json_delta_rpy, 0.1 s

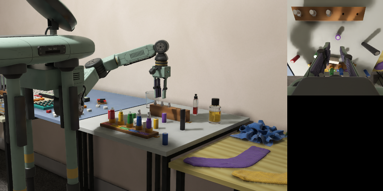R 709 -158 150, -1 0 -100, -9 -100 0, 29. Base. Camera -848 -1199 512, 79 58 -19, 60 -80 0

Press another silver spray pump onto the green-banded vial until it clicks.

{"arm": {"position": {"x": 24.0, "y": 2.6, "z": -2.5}}}
